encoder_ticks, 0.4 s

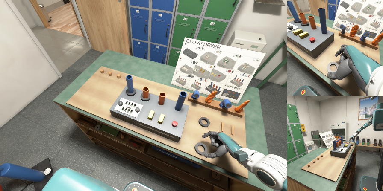R joints 50 78 -89 121 58 -15 49, 396 -154 74, -13 51 -85, 97 25 0, 45, tips 15 5 124, 15 88 125, 6 43 74, -10 41 66, -21 40 60. Torso joints 808. Base. Camera 121 24 663, 57 25 -79, 40 -92 0
2618,2931,1030,3422,2707,1876,2606,45,15,5,124,15,88,125,6,43,74,-10,41,66,-21,40,60,808,0,0,2048

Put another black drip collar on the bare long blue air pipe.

2625,2917,997,3400,2683,1898,2616,46,15,6,124,15,88,125,6,44,74,-10,41,66,-22,40,59,808,0,0,2048
